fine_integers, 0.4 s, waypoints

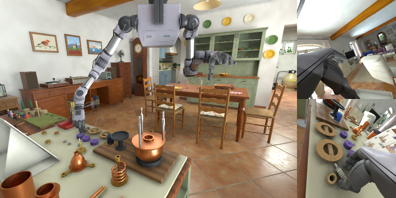R 241 -522 27, 0 1 -100, 95 31 0, 37, tips 15 21 124, 23 73 125, 5 72 125, -11 40 66, -27 38 59. L 457 249 426, 66 -26 -71, -75 -13 -65, 96, tips 15 12 123, 26 -105 124, 5 -106 125, -16 -106 122, -40 -102 103. Base. Camera 1142 -49 467, -97 -2 -25, -2 100 -1
24056,-52236,2671,-18441,-25401,-111,3668,1544,2065,12438,2278,7261,12537,500,7205,12543,-1131,4009,6593,-2707,3769,5918,45670,24859,42610,-19089,18508,-10197,9600,1502,1197,12309,2592,-10545,12443,500,-10621,12529,-1611,-10633,12168,-3973,-10203,10318,0,0,0

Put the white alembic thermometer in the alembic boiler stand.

25024,-52554,2675,-18469,-25480,-5,3623,1516,2119,12484,2283,7291,12589,500,7276,12573,-1126,4060,6484,-2697,3823,5833,45665,24851,42642,-19089,18513,-10198,9600,1500,1195,12309,2592,-10541,12444,500,-10617,12530,-1612,-10633,12168,-3972,-10201,10319,1,2,1
